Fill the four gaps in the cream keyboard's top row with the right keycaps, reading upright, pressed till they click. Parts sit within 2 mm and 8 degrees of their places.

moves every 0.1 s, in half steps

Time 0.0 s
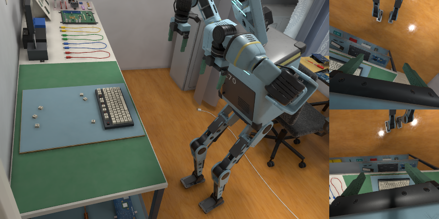C539 R540651571500600499551499414110e561591646 L575653500500600500551500414110e620612439

hold
B503499502
B512497508
B524495517
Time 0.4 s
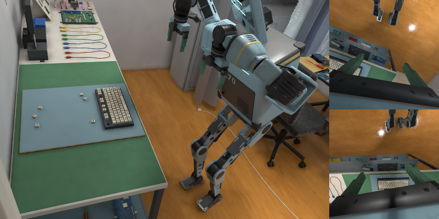C539 R538651569500600499552499415110e558591645 L574653499500600500552500415110e619612439

B536493526
B546492533
B554491537
B560489541
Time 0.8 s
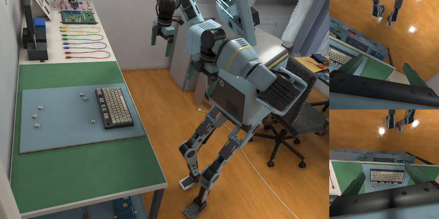C539 R517651550500600499560499420110e533591629 L560653483500600500561500421110e613612430

B563489544
B563489545
B562489544
B558490541
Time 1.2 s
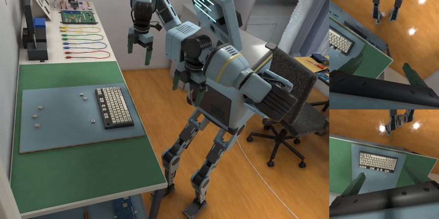C539 R493652522500600499571499429110e498591603 L544653462500600500571500429110e604612416

B552491536
B543492531
B533494524
B522496516
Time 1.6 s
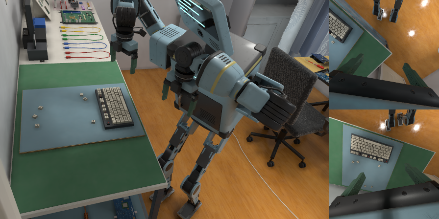C539 R479652502501600500576499435110e476591581 L536654447501600501577500436110e600612405

B510498507
hold
hold
hold
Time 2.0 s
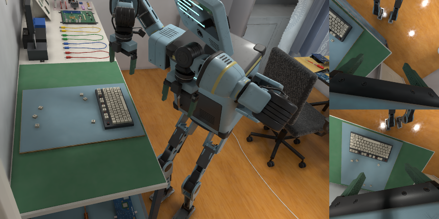C539 R480651502500600499577499436110e473591578 L537653446500600500577500436110e599612404

hold
hold
hold
hold
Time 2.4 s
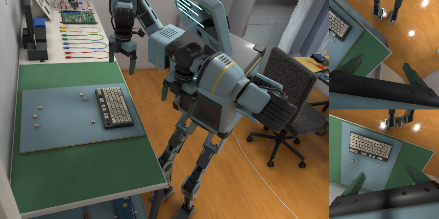C539 R479651501500600499577499436110e473591578 L536653446500600500577500436110e599612404

R488508503500504500460
R472520503502510500460
R448536505501522498460
R429548505503532497460
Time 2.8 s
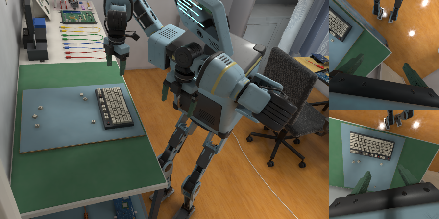C539 R471657502502600500569499427068e471593579 L536653446500600500577500436110e599612404

R418552508503538495460
R414552509503544495466
R414550509503548495500
R416546509503552495500
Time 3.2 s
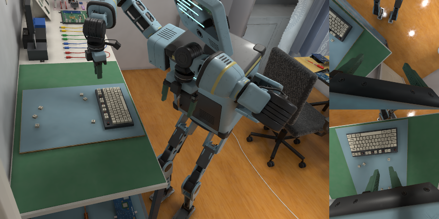C539 R453668504507600502540499409027e466599577 L536653446500600500577500436110e599612404

R418542508503554495500
R417542506502556493500
R419542506502558493500
R421540505500558494500
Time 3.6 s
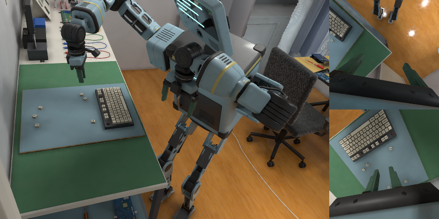C539 R435677505513599500498500400027e461603573 L536653446500600500577500436110e599612404

R423538505499560494500
R423538505498562492500
R423540505498562492500
R425540504497562495500
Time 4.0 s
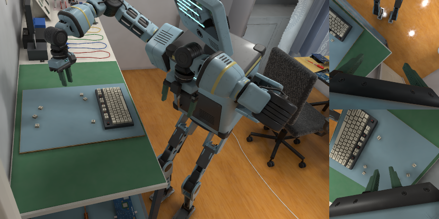C539 R418686506517598491454500411027e456609569 L536653446500600500577500436110e599612404

R426542502497564495500
R430542501495564495500
R430546501493566496500e479542491
R432548500493566496500e478550495
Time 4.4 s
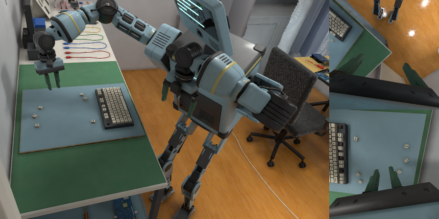C539 R402695507514597479417500444027e452617565 L536653446500600500577500436110e599612404

R435554502493566496500e481552499
R438558501491566498500e482552502
R444564499492564500500e484552504
R451570500492562500500
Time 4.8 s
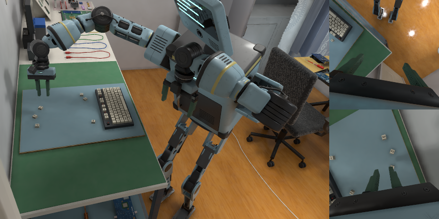C539 R389709507504595469401501490027e448629565 L536653446500600500577500436110e599612404

R463578501492556502500e488544503
R475576498492546502500e494538501
R489556499496528501500e498524499
R498532499499512502500
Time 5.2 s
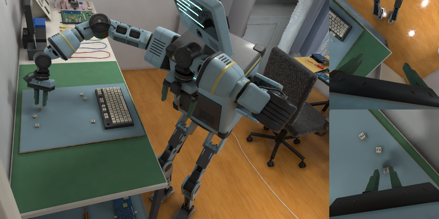C539 R385722507495594466402501518027e446637564 L536653446500600500577500436110e599612404

R499510496
R502506500
hold
hold
R496504501
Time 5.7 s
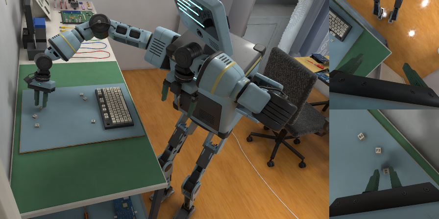C539 R385723507494594466402500519027e446637564 L536653446500600500577500436110e599612404

R494510501502502500500
R496514501
R498512500
R498508500
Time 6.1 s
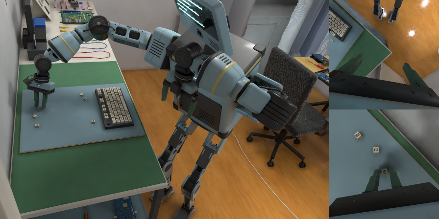C539 R384726507494594467402500520027e445639563 L536653446500600500577500436110e599612404

R500504500500500500473
hold
hold
hold
hold
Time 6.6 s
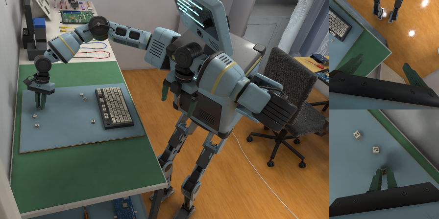C539 R384726507494594467402500520015e445639562 L536653446500600500577500436110e599612404

R500492500
R502482501500494500500
R515472502500464500500
R528464503500434500500
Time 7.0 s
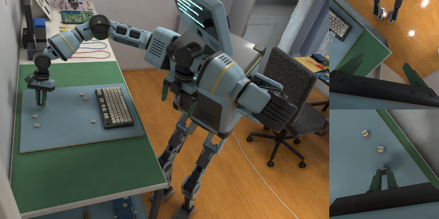C539 R386722508499594466400500502015e446638564 L536653446500600500577500436110e599612404

R541466506500416498500
R554472509500412498500
R563480513500410498500
R565482515500410498500
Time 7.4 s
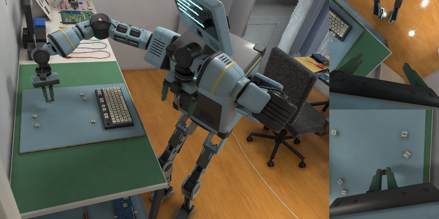C539 R398716510520594473420500440015e446638566 L536653446500600500577500436110e599612404

R565486515500410498500
R568488516500412498500
R568490518500412498500
R566492519500412500500
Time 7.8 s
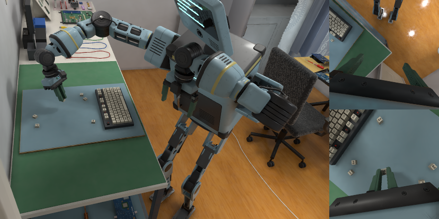C539 R412714513533594491475499403015e446636568 L536653446500600500577500436110e599612404

R566494519502414500500
R566496519501414498500
R566498517500414498500
R564498517500414498500
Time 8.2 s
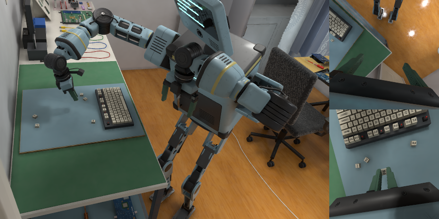C539 R427713517532594513538500408015e447633571 L536653446500600500577500436110e599612404

R562498518500414500500
R562500518500414500500
R562502516501414498500
R562502516501414498500
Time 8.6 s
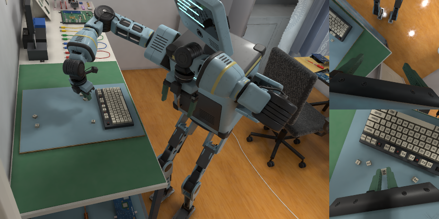C539 R440713521517594530587500451015e448631573 L536653446500600500577500436110e599612404

R559504514500416500500
R557506513500416500500e502500508
R552510510500418498500
R545512507500424498500
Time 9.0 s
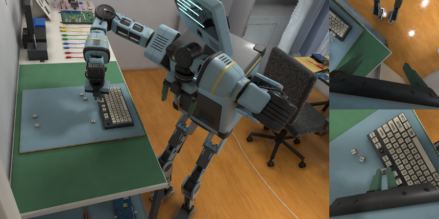C539 R452715523496594534599500511015e449630574 L536653446500600500577500436110e599612404

R532508504500444498500
R519506503500466500500
R508504500500484500500
hold
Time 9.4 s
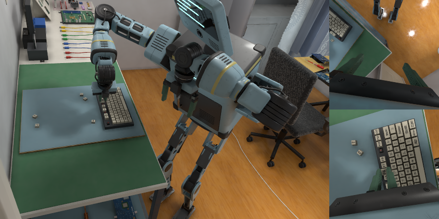C539 R456716524489594532594500534015e449630574 L536653446500600500577500436110e599612404

hold
R500500500500500500500
R500502502
R502508501496500499500
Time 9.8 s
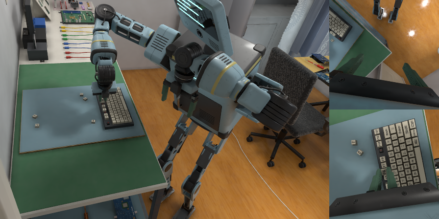C539 R456716524489594532594500534015e449630574 L536653446500600500577500436110e599612404

R502514500493500498500
R502516500
R500516500
R500516500
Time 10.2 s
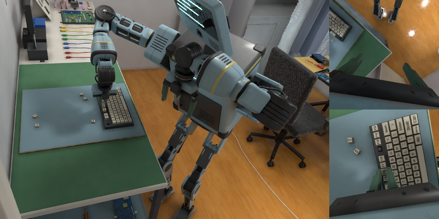C539 R456720524489595529594500534015e449631575 L536653446500600500577500436110e599612404

R500516500
R500516502
R499516502
R499520502
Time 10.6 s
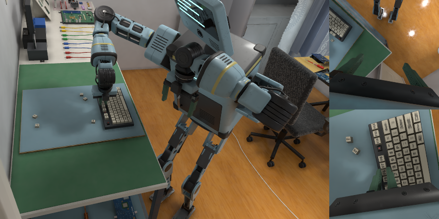C539 R456721524489595530594500534015e448632573 L536653446500600500577500436110e599612404

R499522504
hold
hold
R499510502
R500500500
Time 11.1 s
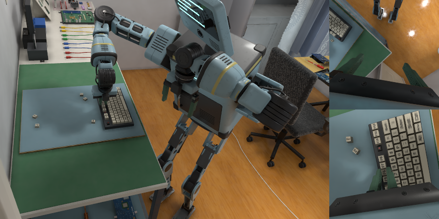C539 R456721524489595530594500534015e448632573 L536654446500600500577500436110e599612404

R500498500
hold
hold
hold
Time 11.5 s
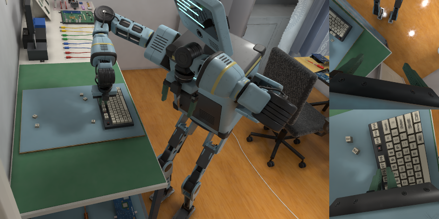C539 R456721524489595529594500534015e448632574 L536653446500600500577500436110e599612404

R500498500500502500510
R500498500500502500503
R500496500500500500500
R502492501
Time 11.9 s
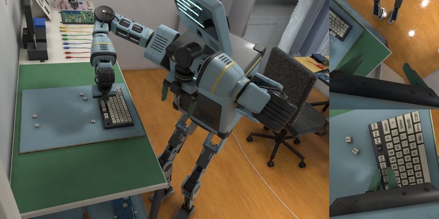C539 R456721524490595529594500534018e449631574 L536653446500600500577500436110e599612404

R495486497500496500500
R466482486500484500500e501498504
R431482472502470500509e499496494
R411488464502466500500
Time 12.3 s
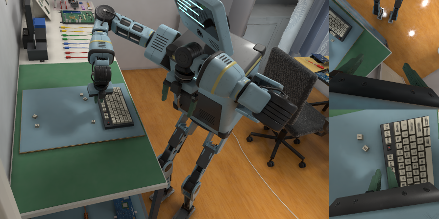C539 R449717521486595528590500545020e449631574 L536653446500600500577500436110e599612404

R401494459500466502500
R398496455500468502500
R398498455500470502500
R396502456500470502500
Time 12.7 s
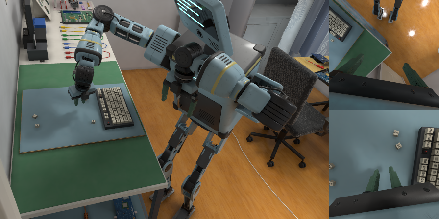C539 R427716512480595525576500565027e448629566 L536653446500600500577500436110e599612404

R396504456500470502500
R396506456500470502500
R396508454500470502500
R398510453500470502500
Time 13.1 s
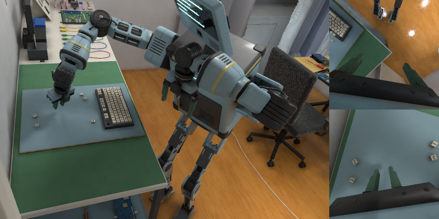C539 R405717502474594520560499580027e446631554 L536653446500600500577500436110e599612404

R400516455499468502500
R407524459499468502500
R421530466500470502500
R451528477500480502500
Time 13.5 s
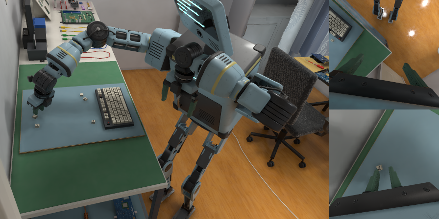C539 R385722494470594514540499591027e446640541 L536653446500600500577500436110e599612404

R481522490499490502500
R496512499
hold
hold
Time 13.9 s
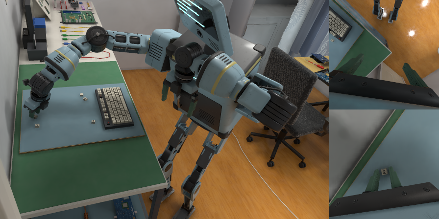C539 R383725492468594512536500593027e446642539 L536653446500600500577500436110e599612404

hold
R500506498
R501512498
R501510498
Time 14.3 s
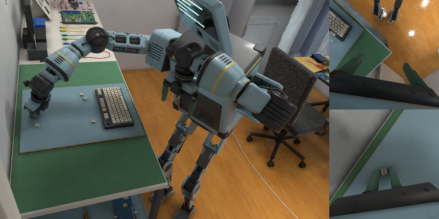C539 R383727492468594512536500593027e446643539 L536653446500600500577500436110e599612404

R500504498
R500502500
hold
hold
R500500500500500500473
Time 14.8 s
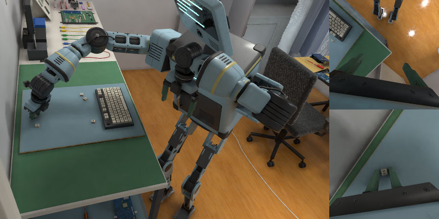C539 R383727492468594512536500593027e446643539 L536653446500600500577500436110e599612404

hold
hold
hold
hold
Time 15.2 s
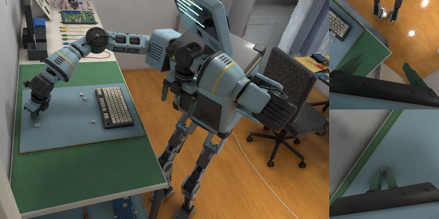C539 R383727492468594512536500593015e446643539 L536653446500600500577500436110e599612404

R500492500
R504482501500502500500
R526462506500514500500
R552450512502528500500
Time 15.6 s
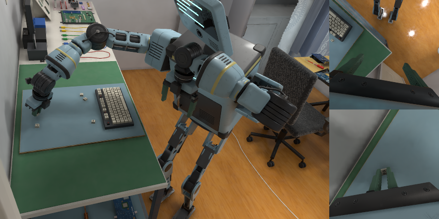C539 R386721493469594514543501590015e446640541 L536653446500600500577500436110e599612404

R579454518502532500500
R596468521500534500500e501462545
R605480523500534500500e502468543
R609484522500532498500
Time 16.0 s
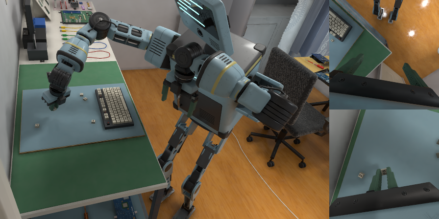C539 R407714497473594521563501577015e447631550 L536653446500600500577500436110e599611404

R609490522501532498500
R612498526501532498500
R611496524500532500500
R611498524500532500500
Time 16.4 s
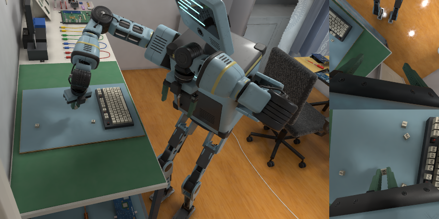C539 R431713502478594526580501561015e448625555 L536653446500600500577500436110e599611404

R611502522501530498500
R611506522501530498500
R606510521500530498500
R596514520500528498500
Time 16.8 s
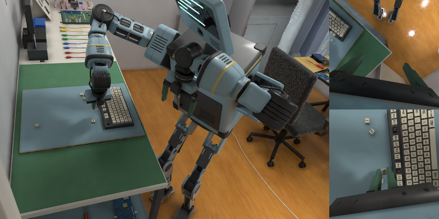C539 R454715506485594530591501542015e448623555 L536653446500600500577500436110e599611404

R569514514501522498500
R543512508502514500500
R519506503500508500500
R506502500
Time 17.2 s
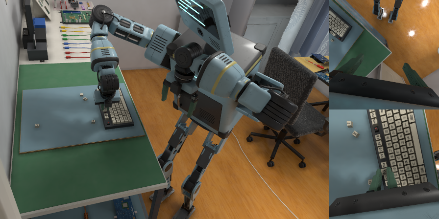C539 R462717508488594532594500533015e449623552 L536653446500600500577500436110e599611404

hold
hold
R500506500499498496500
R502514501
R502518501
